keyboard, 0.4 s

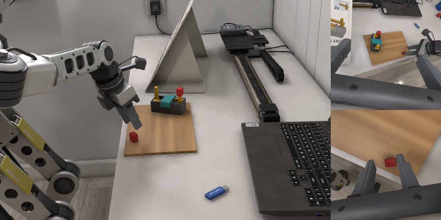R -114 520 1017, 29 93 22, 61 0 -79, 35. L -169 232 1326, 63 58 -51, -47 -24 -85, 110. Base. Camera 1324, -2 44 90, 100 5 0

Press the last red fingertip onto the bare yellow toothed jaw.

R> a7 f8 s7 e2
